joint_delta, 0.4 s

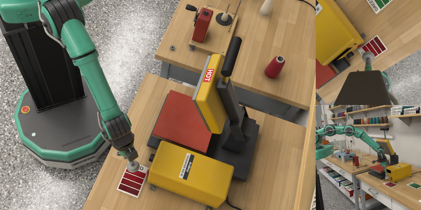R joints -9 73 8 52 10 37 -10, 664 129 65, 16 13 -98, 21 -97 -10, 40. Torso joints 867. Camera 1022 -45 1206, -41 27 -87, 42 90 8

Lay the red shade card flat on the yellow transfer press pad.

R500587489433502492498500
